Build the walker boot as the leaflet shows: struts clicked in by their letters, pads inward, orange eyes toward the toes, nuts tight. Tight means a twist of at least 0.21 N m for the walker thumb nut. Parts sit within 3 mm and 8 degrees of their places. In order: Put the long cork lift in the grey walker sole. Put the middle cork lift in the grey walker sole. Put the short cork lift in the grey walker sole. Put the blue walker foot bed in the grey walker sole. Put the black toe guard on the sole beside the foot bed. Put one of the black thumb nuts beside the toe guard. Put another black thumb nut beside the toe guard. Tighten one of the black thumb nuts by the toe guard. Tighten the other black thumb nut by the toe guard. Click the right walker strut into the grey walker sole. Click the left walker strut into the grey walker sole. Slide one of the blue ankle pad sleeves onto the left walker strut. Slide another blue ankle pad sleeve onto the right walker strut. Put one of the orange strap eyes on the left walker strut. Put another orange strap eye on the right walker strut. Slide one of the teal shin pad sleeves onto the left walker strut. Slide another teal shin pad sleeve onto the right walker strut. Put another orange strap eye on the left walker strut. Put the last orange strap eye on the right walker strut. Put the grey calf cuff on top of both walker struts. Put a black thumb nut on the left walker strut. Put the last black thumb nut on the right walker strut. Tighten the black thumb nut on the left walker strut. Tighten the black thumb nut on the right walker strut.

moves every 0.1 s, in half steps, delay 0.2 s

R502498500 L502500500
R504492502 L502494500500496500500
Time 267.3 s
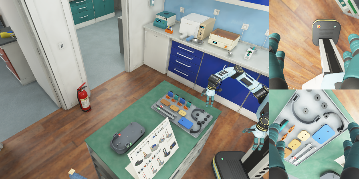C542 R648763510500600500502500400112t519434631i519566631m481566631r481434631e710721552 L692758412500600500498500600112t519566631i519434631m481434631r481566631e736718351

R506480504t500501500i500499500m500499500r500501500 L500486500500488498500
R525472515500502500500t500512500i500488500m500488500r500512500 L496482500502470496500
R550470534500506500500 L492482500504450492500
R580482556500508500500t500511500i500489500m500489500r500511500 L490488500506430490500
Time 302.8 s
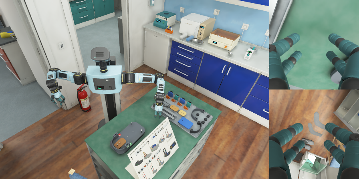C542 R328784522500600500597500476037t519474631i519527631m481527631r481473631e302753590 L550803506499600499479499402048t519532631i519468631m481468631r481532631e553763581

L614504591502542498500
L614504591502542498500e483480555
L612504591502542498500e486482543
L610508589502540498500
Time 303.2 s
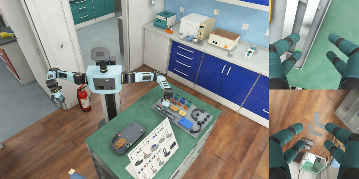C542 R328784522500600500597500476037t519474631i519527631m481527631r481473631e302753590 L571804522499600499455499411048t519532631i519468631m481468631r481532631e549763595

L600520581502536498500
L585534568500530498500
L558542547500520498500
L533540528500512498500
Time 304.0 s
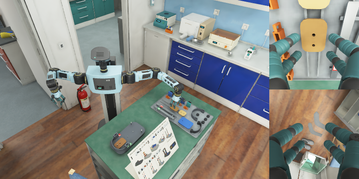C542 R328784522500600500597500476037t519474631i519527631m481527631r481473631e302753590 L594812541499600500431499427048t519532631i519468631m481468631r481532631e547761600

hold
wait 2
L496498498
hold
hold
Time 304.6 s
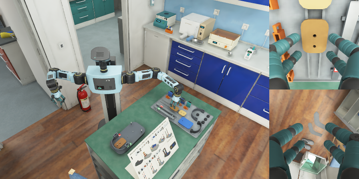C542 R328784522500600500597500476037t519474631i519527631m481527631r481473631e302753590 L594813541499600500431500428048t519532631i519468631m481468631r481532631e547761601

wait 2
L500506500
L500514500
L500528500e498510500
L500536500500500498500
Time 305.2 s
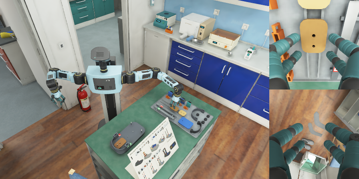C542 R328784522500600500597500476037t519474631i519527631m481527631r481473631e302753590 L593813540499600500431500428048t519532631i519468631m481468631r481532631e547761600

L500534500
L500528502
hold
hold
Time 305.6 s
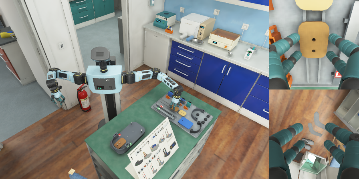C542 R328784522500600500597500476037t519474631i519527631m481527631r481473631e302753590 L594818540500600500431500428048t519532631i519468631m481468631r481532631e547762600

hold
L500502500t500494500i500506500m500506500r500494500
Lt500488500i500512500m500512500r500488500
Lt500488500
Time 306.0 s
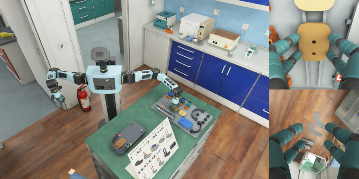C542 R327784522500600500597500476037t519474631i519527631m481527631r481473631e302753590 L594820540500600500431500428048t519532631i519468631m481468631r481532631e547762600

Lt500492500r500492500
Lt500495498i500508498m500508498r500493498
Lt500490496i500516495m500516495r500486495
Lt500486495i500522492m500522493r500480493
L500496500
L500482500
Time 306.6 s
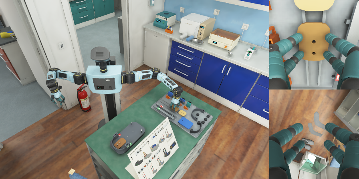C542 R327784522500600500597500476037t519474631i519527631m481527631r481473631e302753590 L594819540501600500431501428037t519526631i519473631m481473631r481526631e547762600

L500462500
L500444502
L498444502e502494498
L498454502e502500496
L498472500
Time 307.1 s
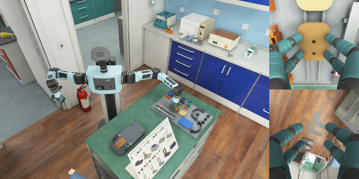C542 R328784522500600500597500476037t519474631i519527631m481527631r481473631e302753590 L594815540500600500431500427037t519526631i519473631m481473631r481526631e547761601

L500486500
hold
hold
hold
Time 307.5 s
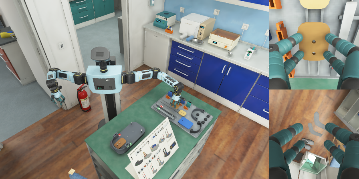C542 R328784522500600500597500476037t519474631i519527631m481527631r481473631e302753590 L594809540500600500431500428037t519526631i519473631m481473631r481526631e547761600

L496486498
L490474494500498500500
L469460477500490500500
L446454459500480500500
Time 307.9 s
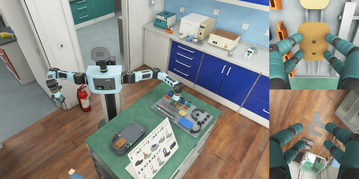C542 R328784522500600500597500476037t519474631i519527631m481527631r481473631e302753590 L594808540500600500431500428037t519526631i519473631m481473631r481526631e547761600

L419462436500470500500e509480486
L400474421500464500500e511480480
L388486413500460502500e516482467
L382492410500458502500e518488455
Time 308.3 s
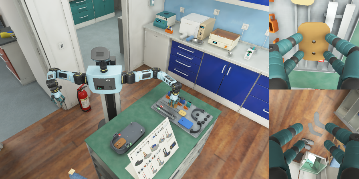C542 R328784522500600500597500476037t519474631i519527631m481527631r481473631e302753590 L585801533501600500440501420037t519526631i519473631m481473631r481526631e548760599

L382494408500458502500e521490445
L382494408498458502500e521488435
L382494408498458502500e519490427
L382494408498458502500
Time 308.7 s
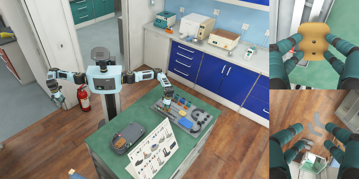C542 R328784522500600500597500476037t519474631i519527631m481527631r481473631e302754590 L564800516501600501463501407037t519526631i519473631m481473631r481526631e551757590

L382494408498460500500
L382494410500460500500
L382494410500458502500
L380494410498458502500
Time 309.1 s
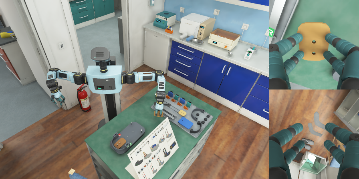C542 R328784522500600500597500476037t519474631i519527631m481527631r481473631e302753590 L545799501502600500485501401037t519526631i519473631m481473631r481526631e554754576

L382494408498458502500
L382494410498458500500
L382494410498458500500e468472378
L382494410498458500500e456468376
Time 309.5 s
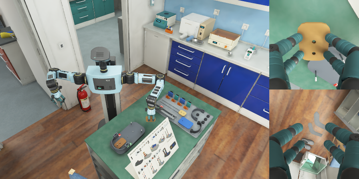C542 R328784522500600500597500476037t519474631i519527631m481527631r481473631e302753590 L526798486501600501509501400037t519526631i519473631m481473631r481526631e553751557

L382492408498458500500
L382492410498458502500
L382492408498458502500
L382494410498458500500
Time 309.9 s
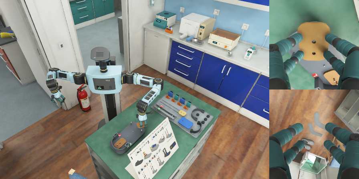C542 R327784522500600500597500476037t519474631i519527631m481527631r481473631e302753590 L507797471502600501532501405037t519526631i519473631m481473631r481526631e545746536

L382494410498458500500
L382494410498458500500
L384492411496458500500
L386496411496458500500
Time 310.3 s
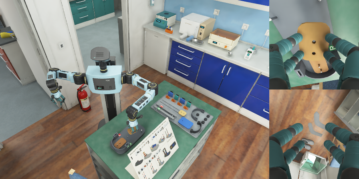C542 R327784522500600500597500476037t519474631i519527631m481527631r481473631e302753590 L491796458502600502551501414037t519526631i519473631m481473631r481526631e534744523

L394510419496462500500
L409526430498468500500
L436538453498478500500
L465538472
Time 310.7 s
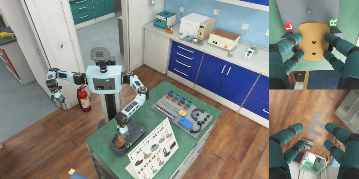C542 R327784522500600500597500476037t519474631i519527631m481527631r481473631e302753590 L471797442502600503570501429037t519526631i519473631m481473631r481526631e510744507

L488528489496494500500
L500514498
hold
hold
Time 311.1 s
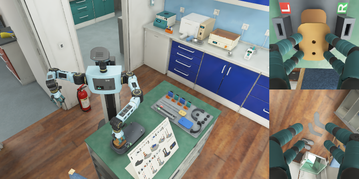C542 R327784522500600500597500476037t519474631i519527631m481527631r481473631e302753590 L466802438502600502574500433037t519526631i519473631m481473631r481526631e503746504

hold
hold
hold
L504498504
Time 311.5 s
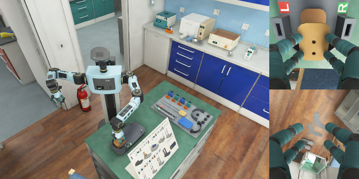C542 R327784522500600500597500476037t519474631i519527631m481527631r481473631e302753590 L466802438502600501574500433037t519526631i519473631m481473631r481526631e503747504

hold
hold
hold
L504506502500500502500
L504514504
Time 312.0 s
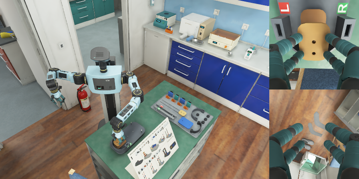C542 R327784522500600500597500476037t519474631i519527631m481527631r481473631e302753590 L466802438502600501574500433037t519526631i519473631m481473631r481526631e504747504

L504520504500498502500
L504522504500498502500
L502520504
L502518504
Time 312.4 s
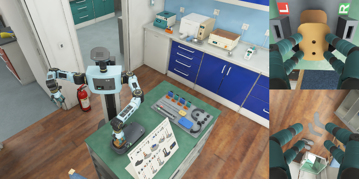C542 R327784522500600500597500476037t519474631i519527631m481527631r481473631e302753590 L467804439501600501575500433037t519526631i519473631m481473631r481526631e504748504

L502518504
L502520502
L502518502
L502516502
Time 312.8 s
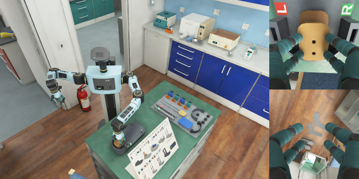C542 R327784522500600500597500476037t519474631i519527631m481527631r481473631e302753590 L467808439500600501575501434037t519526631i519473631m481473631r481526631e505750505

L502510502
hold
hold
hold
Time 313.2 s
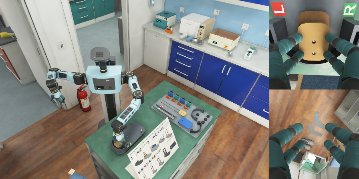C542 R327784522500600500597500476037t519474631i519527631m481527631r481473631e302753590 L467810439500600501575501434037t519526631i519473631m481473631r481526631e505750504

L502506502t500483495i500526491m500525491r500476492
L502512502t500480493i500531488m500531488r500471489
Lt500485495i500523492m500523492r500478493
Lt500497499i500508498m500508498r500493498
Lt500505500i500497500m500497500r500505500
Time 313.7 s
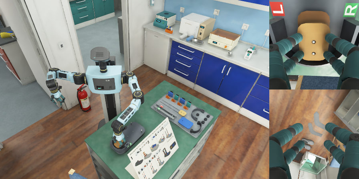C542 R327784522500600500597500476037t519474631i519527631m481527631r481473631e302753590 L466812439500600501575501434037t519526631i519473631m481473631r481526631e505751504

Lt500506500i500495500m500495500r500506500
Lt500507500i500494500m500494500r500507500
L502500502t500503500i500496500m500496500r500504500
hold
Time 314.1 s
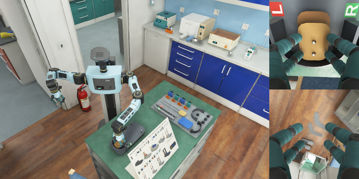C542 R327784522500600500597500476037t519474631i519527631m481527631r481473631e302753590 L466812439500600501575501434046t519531631i519469631m481469631r481531631e505751504

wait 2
L502486502
L504468504
L512440509500504500500
L527422517500508500500e528460511
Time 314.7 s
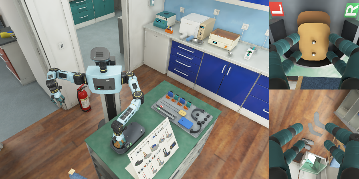C542 R327784522500600500597500476037t519474631i519527631m481527631r481473631e302753590 L466811439500600501575501434048t519532631i519468631m481468631r481532631e505751504

L558430535500518500500e563460527
L592454554500528500500
L617482569502536500500
L627496576502540500500
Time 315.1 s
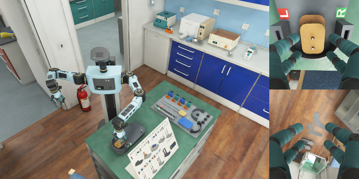C542 R327784522500600500597500476037t519474631i519527631m481527631r481473631e302753590 L470801441501600501572500431048t519532631i519468631m481468631r481532631e509746506

L629504578502540500500
L629506578502540500500
L629506578502540500500
L629506578502542500500
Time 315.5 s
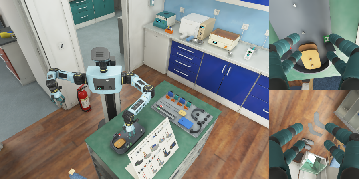C542 R327784522500600500597500476037t519474631i519527631m481527631r481473631e302753590 L489799452501600500556500417048t519532631i519468631m481468631r481532631e529745517

L629506578502542500500
L629508578502542500500
L629506578502540500500
L629506578502540500500
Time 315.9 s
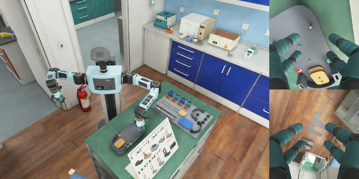C542 R327784522500600500597500476037t519474631i519527631m481527631r481473631e302753590 L512800466500600500533500406048t519532631i519468631m481468631r481532631e546747537

L627506578502540500500
L627506576500542498500
L627506576500542498500
L627506576500540498500
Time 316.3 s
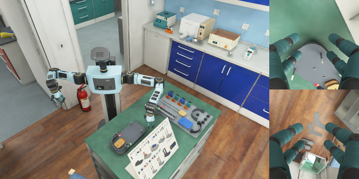C542 R328784522500600500597500476037t519474631i519527631m481527631r481473631e302753590 L533801478500600500511500401048t519532631i519468631m481468631r481532631e552750554

L627506578502540500500
L627506576502540500500
L627506576500540500500
L627506576500540498500e499514558
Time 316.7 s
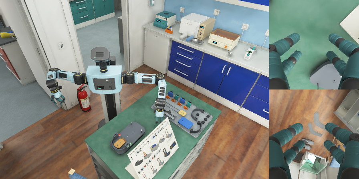C542 R328784522500600500597500476037t519474631i519527631m481527631r481473631e302753590 L553802490500600500487500401048t519532631i519468631m481468631r481532631e554753568

Re498498500 L627506578500540498500e496514550
L627504576500540498500e494514542
L625504576500540498500
L625506576500540498500
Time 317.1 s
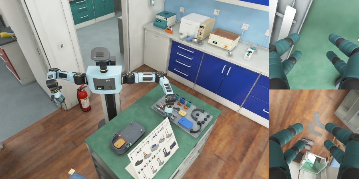C542 R328784522500600500597500476037t519474631i519527631m481527631r481473631e302753590 L574804503499600500465500406048t519532631i519468631m481468631r481532631e554755577

L625506576500540498500
L623508574500540498500
L613522567500536498500
L596536556500532498500
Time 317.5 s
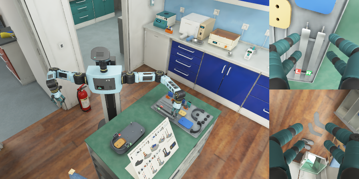C542 R328784522500600500597500476037t519474631i519527631m481527631r481473631e302752590 L595805515499600500445499417048t519532631i519468631m481468631r481532631e554755579

L566542539500522498500
L537540522
L516526509
hold
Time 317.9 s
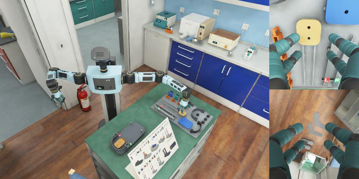C542 R328784522500600500597500476037t519474631i519527631m481527631r481473631e302753590 L609810524498600500432499427048t519532631i519468631m481468631r481532631e554754576

hold
L498500500500500498500
hold
hold
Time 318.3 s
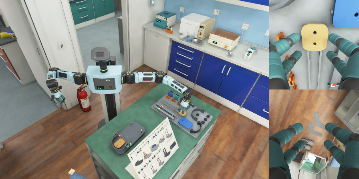C542 R328784522500600500597500476037t519474631i519527631m481527631r481473631e302752590 L611813525499600500431499428048t519532631i519468631m481468631r481532631e554754576

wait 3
L496496500
hold
hold
L496498502
